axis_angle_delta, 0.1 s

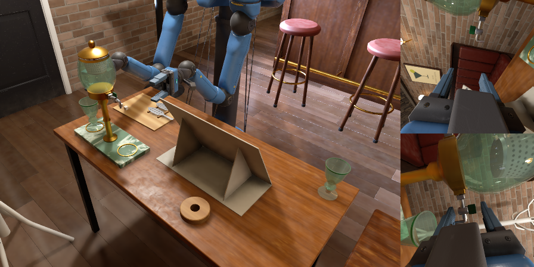R 742 -43 995, 93 36 0, 0 0 100, 62. L 618 221 1002, 98 21 0, 0 0 -100, 62. Base. Camera 1250 1024 1551, -60 -54 -59, -68 73 2

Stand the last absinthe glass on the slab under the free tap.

right position: -1.8 -0.7 0.0
left position: -0.7 0.8 0.4; rotation: -0.48 0.07 0.88 3.6; gripper: 9.4
base: 0.0 0.0 0.0
